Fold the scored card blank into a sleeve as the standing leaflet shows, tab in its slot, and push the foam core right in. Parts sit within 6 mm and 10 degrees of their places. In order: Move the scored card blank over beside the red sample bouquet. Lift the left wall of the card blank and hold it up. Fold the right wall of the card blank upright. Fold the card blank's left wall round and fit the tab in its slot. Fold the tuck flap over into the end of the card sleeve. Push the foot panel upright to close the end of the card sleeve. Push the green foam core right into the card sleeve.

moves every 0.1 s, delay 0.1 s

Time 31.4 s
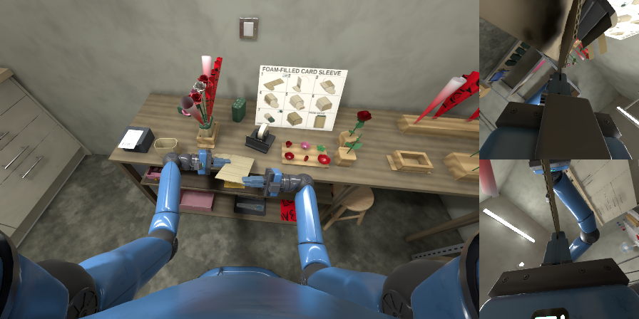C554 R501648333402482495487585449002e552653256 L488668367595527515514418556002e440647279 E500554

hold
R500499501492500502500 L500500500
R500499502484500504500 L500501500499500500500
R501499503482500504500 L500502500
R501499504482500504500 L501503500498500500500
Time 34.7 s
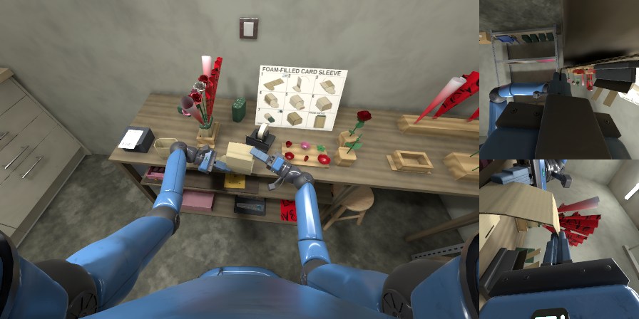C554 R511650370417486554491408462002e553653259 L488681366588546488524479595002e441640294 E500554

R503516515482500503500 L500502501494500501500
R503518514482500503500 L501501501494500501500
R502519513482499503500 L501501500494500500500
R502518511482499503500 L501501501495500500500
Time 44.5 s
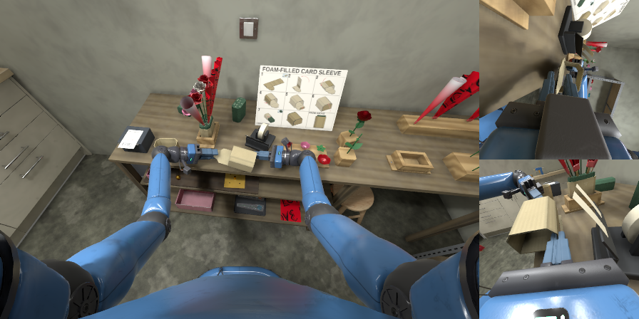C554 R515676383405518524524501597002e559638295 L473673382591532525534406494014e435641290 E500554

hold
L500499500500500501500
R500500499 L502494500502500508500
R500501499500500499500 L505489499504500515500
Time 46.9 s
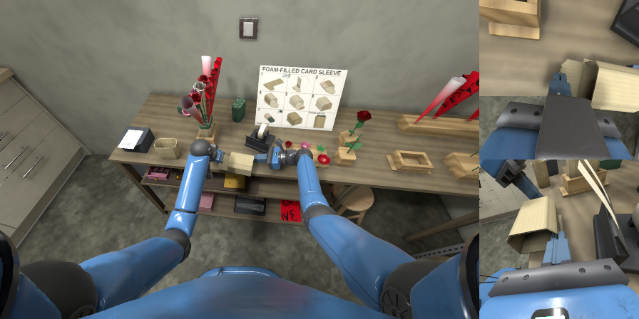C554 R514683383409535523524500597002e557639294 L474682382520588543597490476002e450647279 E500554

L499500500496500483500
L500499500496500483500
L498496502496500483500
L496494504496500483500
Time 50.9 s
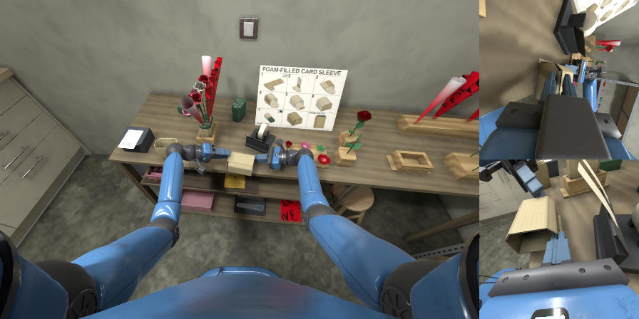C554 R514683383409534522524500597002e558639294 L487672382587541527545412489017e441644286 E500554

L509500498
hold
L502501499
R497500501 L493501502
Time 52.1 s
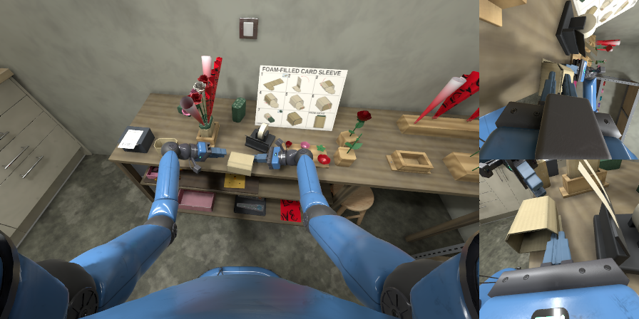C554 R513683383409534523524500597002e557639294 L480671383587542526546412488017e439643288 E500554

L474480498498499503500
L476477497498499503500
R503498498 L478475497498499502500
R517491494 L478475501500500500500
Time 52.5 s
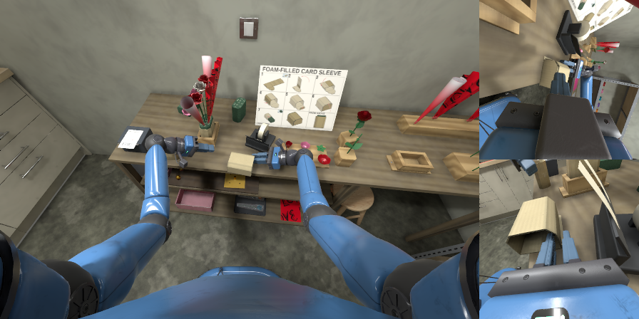C554 R514683383409534523524500597018e558639294 L467660382585546526549413492000e434642289 E500554

R529482487501499500540 L477476503502501499500
R522474477503497501540 L476476503503501499500
R508469468505496502540 L477478501
R495468464507496501540 L485487500
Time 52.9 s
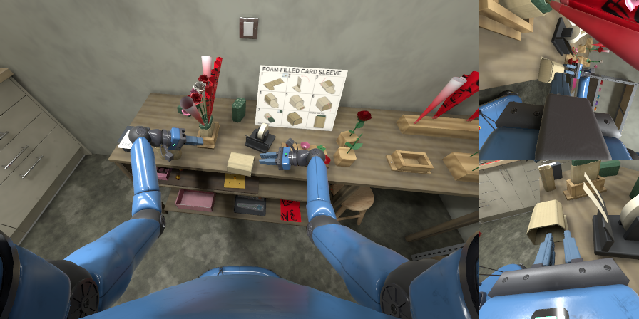C554 R523674375408533522522497598029e560643287 L458651383586544527548413489000e430640291 E500554

R485469464507497501540
R479472466506498501540
R476474467504498501529 L501500500
R474475466501498500500
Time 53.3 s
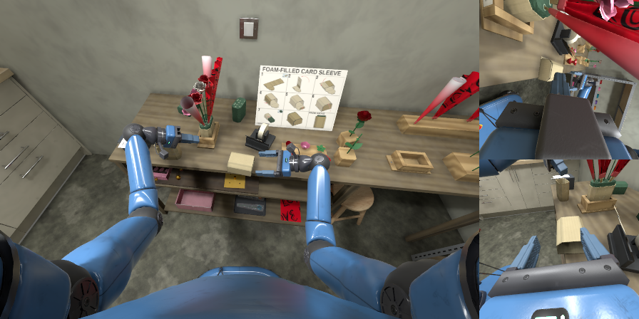C554 R516661360407531522519488597087e557650271 L456649384586544527548413489000e429639293 E500554

R474475466498499499500
R474476467495501499500
R474476468494502499500
R474475469493504500500
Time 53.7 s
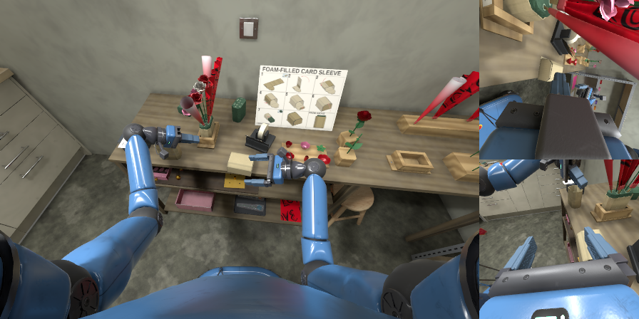C554 R505651345408534521519492598094e553653258 L456649383586544527548413489000e429639293 E500554

R476475473493505501500
R486484483
R496495495499500501500
R499500500
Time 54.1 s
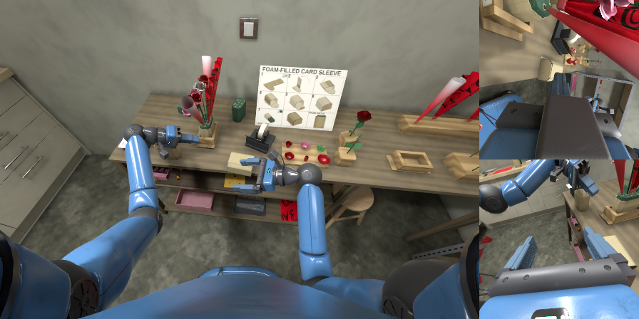C554 R496642336409535523524499597094e552654250 L456649384586544527548413488000e429639293 E500554

R500500501
hold
L500499500501500500500
B501501502
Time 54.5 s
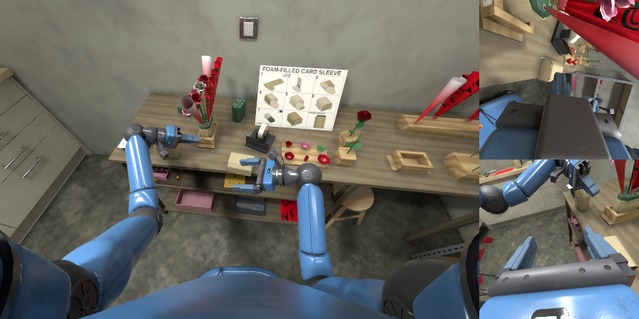C554 R496642336409535523524499597094e551654249 L456649383586544527548413488000e429639293 E500554

B505504509
B510509520
L498501501 B516515530
B521520539
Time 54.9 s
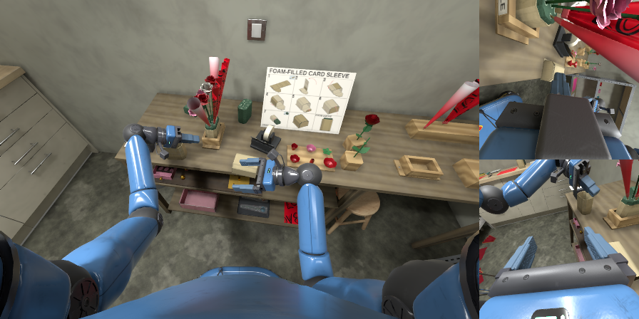C554 R496642337409534523524499597094e551654249 L455649384585544527549414488000e429639294 E500554

B525524547
B528527554
B530529559
B532531563
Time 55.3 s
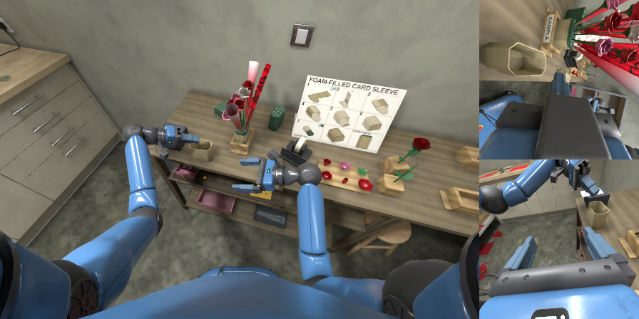C554 R496642336409535523524499597094e551654249 L456649383586544527548413488000e429639292 E500554

B533533566
B533534567
B533533567
B532532564
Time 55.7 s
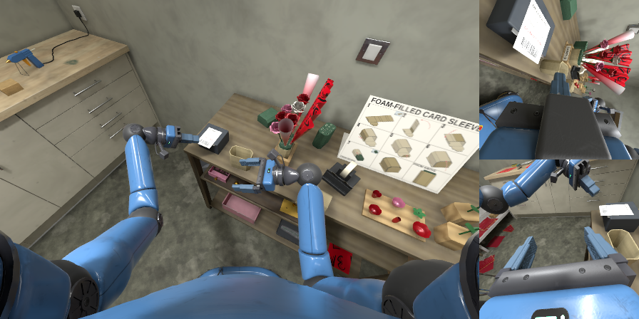C554 R496642336409535523524499597094e554654246 L456649383586544527548413488000e432639292 E500554

B530530560
B528527555
B525523549
B521520541
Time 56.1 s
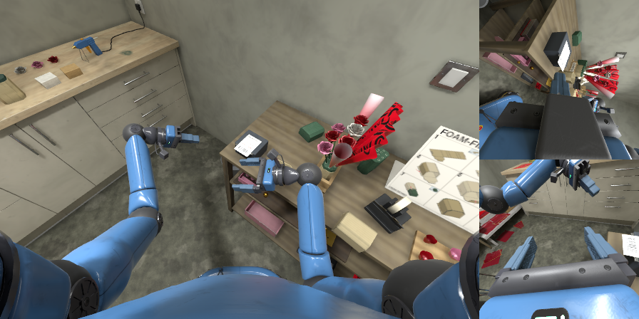C554 R496642336409535523524499597094e552654249 L456649383586544527548413488000e429639292 E500554

B516516532
B511511522
B506505512
hold
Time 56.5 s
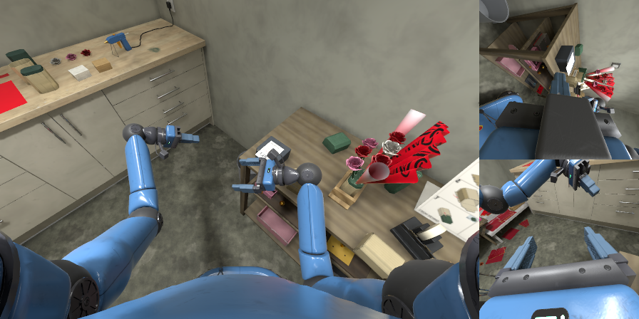C554 R497642336409535523524499597094e553654248 L456650383586544527548413488000e430639292 E500554

hold
hold
hold
hold
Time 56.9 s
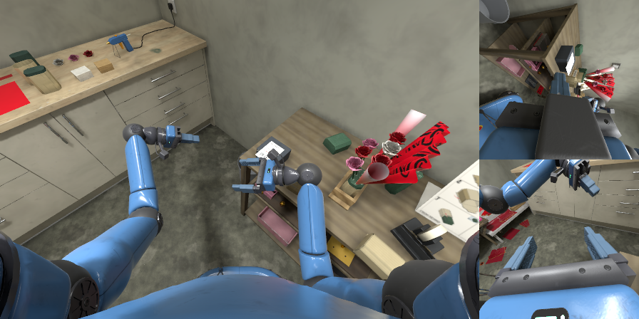C554 R496642336409535523524499597094e551654250 L456649384586544527548413488000e428639293 E500554

R507506512502500492500 B500500500
R516512523504499485500
R523513529505499483500
R526513531505499482500
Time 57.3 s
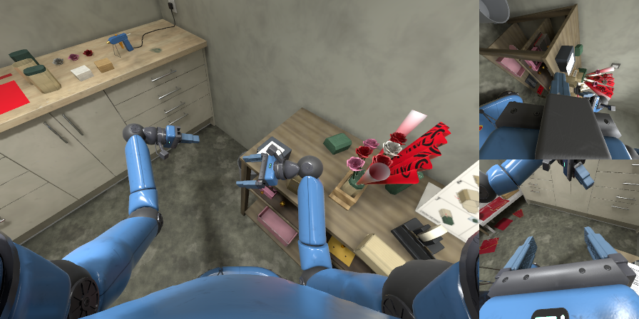C554 R501646343415547523522492597094e552653255 L456649383586544527548413488000e429639293 E500554

R529513532504500481500
R532512532504500481500
R535510532503500482500
R538510532503500482500
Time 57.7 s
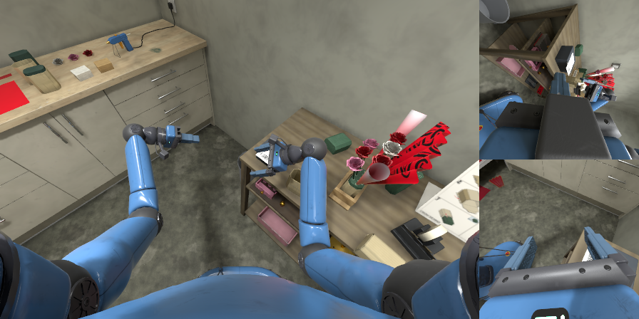C554 R515651357431567526517480596094e553650269 L456649383586544527548413488000e429639293 E500554

R541509531503500481500
R543509529503500481500
R542509528502499482500
R542509526502499482500
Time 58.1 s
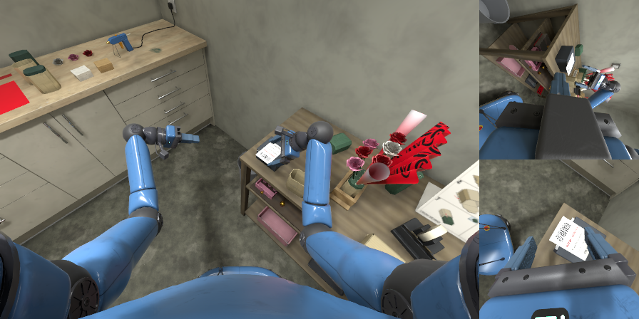C554 R533656371452583529510473596094e555645282 L456649383586544527548413488000e429639293 E500554

R543508523502500481500
R542508521502499481500
R540508519501499481500
R540507518501499481500
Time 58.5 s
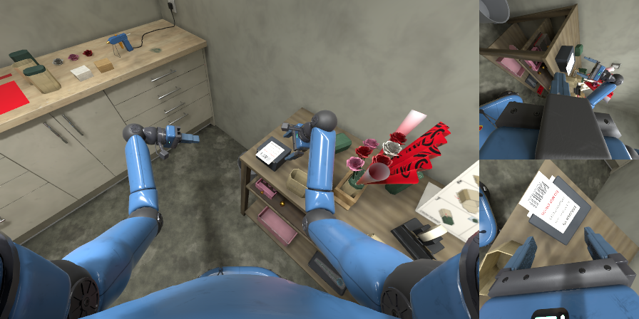C554 R552659381476592530500469595094e557641291 L456649383586544527548413488000e429639293 E500554

R539507516501499481500
R538507514500499481500
R536506512500498482500
R535505511500498482500
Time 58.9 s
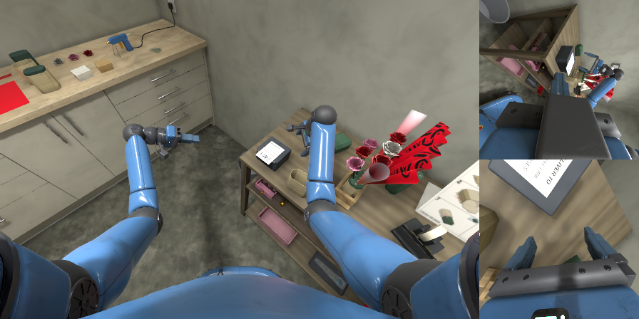C554 R570663387502596529489471595094e558637296 L456649383586544527548413488000e429639293 E500554

R534504510499498481500
R532504509499498481500
R531504509499498481500
R530503509499497482500
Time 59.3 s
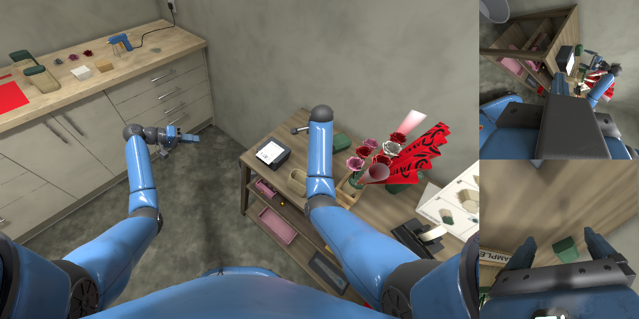C554 R585665392528592528479478595094e559635300 L456649383586544527548413488000e429639293 E500554

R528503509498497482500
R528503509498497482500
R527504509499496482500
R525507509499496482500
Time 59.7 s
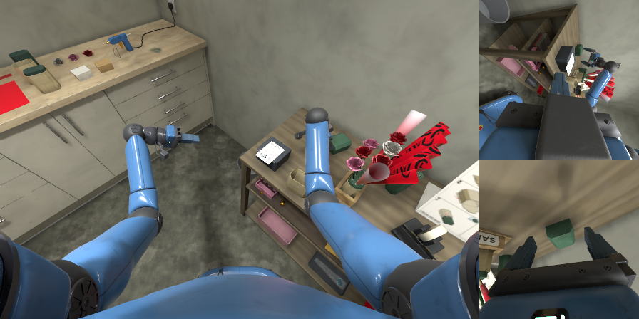C554 R598666396551582526470488595094e559633302 L456649383586544527548413488000e429639293 E500554

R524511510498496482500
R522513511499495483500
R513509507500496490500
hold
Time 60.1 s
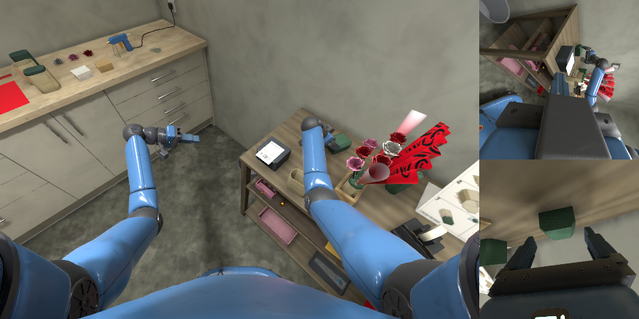C554 R608671400568568528462500592094e559631304 L456649383586544527548413488000e429639293 E500554

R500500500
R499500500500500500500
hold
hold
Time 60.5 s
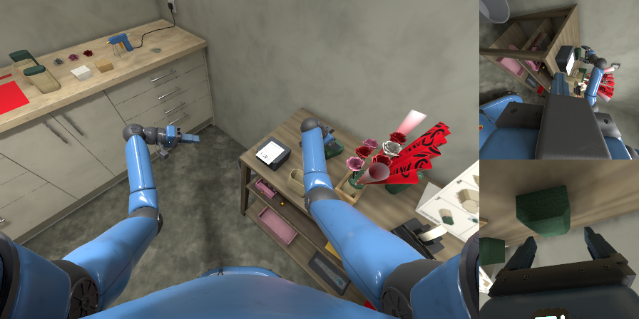C554 R608671401568567529461500592094e559631304 L456649383586544527548413488000e429639293 E500554

hold
R500500499
R499502494
R498506486500501500500
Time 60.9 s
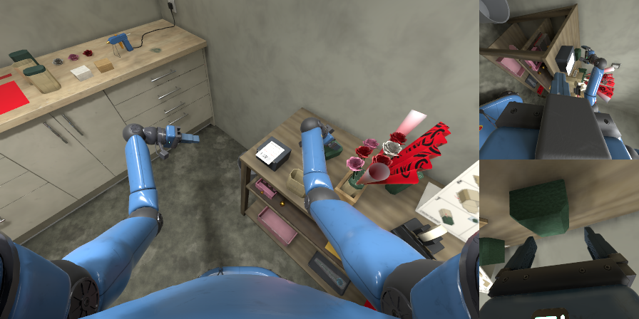C554 R608671400568567529461500592094e559631304 L456649383586544527548413488000e429639292 E500554

R496510484
R495515489
R495517494501500499500
R496518497
